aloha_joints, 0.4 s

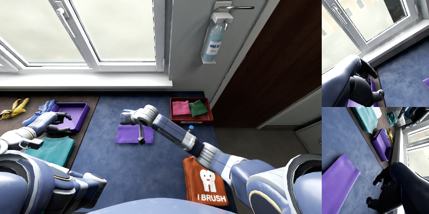R joints -11 28 -46 88 21 -62 -37, 426 162 171, 43 4 -90, 0 100 4, 18, tips 15 24 124, 15 70 125, 7 44 74, -10 40 66, -21 39 59. L joints 67 15 3 109 56 -99 -46, 367 433 264, 33 -14 -93, -94 1 -34, 17, tips 15 -24 124, 15 -70 125, 6 -43 74, -10 -41 66, -22 -40 59. Torso joints 663. Base. Head 0 54. Camera 115 -12 754, 58 1 -82, 0 -100 -1
[1.176, 0.265, 0.044, 1.905, 0.984, -1.733, -0.800, 0.18, 0.015, -0.024, 0.124, 0.015, -0.070, 0.125, 0.006, -0.043, 0.074, -0.010, -0.041, 0.066, -0.022, -0.040, 0.059, -0.199, 0.497, -0.810, 1.543, 0.368, -1.082, -0.653, 0.19, 0.015, 0.024, 0.124, 0.015, 0.070, 0.125, 0.007, 0.044, 0.074, -0.010, 0.040, 0.066, -0.021, 0.039, 0.059, 0.663, 0.000, 0.000, 0.000, -0.001, 0.948]

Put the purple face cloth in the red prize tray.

[1.173, 0.263, 0.041, 1.909, 0.980, -1.729, -0.795, 0.18, 0.015, -0.023, 0.124, 0.015, -0.069, 0.125, 0.006, -0.043, 0.074, -0.010, -0.041, 0.066, -0.021, -0.040, 0.060, -0.194, 0.495, -0.809, 1.544, 0.373, -1.081, -0.660, 0.18, 0.015, 0.023, 0.124, 0.015, 0.069, 0.125, 0.006, 0.044, 0.075, -0.010, 0.040, 0.065, -0.021, 0.039, 0.060, 0.663, -0.002, 0.003, 0.001, 0.000, 0.948]
